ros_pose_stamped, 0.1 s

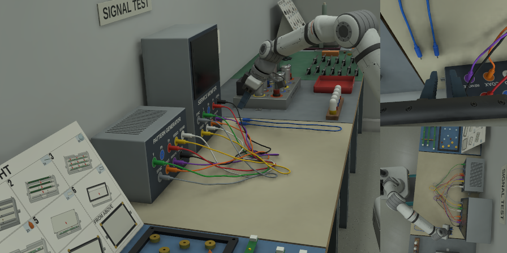R 585 -453 87, 50 -9 -86, 19 98 0, 23. Camera 380 1316 631, 21 -92 -33, -98 -20 -7
pose: {position: {x: 0.5848, y: -0.4533, z: 0.0872}, orientation: {x: 0.091, y: 0.961, z: -0.023, w: 0.260}}
gripper: {position: 0.0226}

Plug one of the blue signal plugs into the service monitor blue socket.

pose: {position: {x: 0.5830, y: -0.4646, z: 0.0544}, orientation: {x: 0.090, y: 0.961, z: -0.026, w: 0.261}}
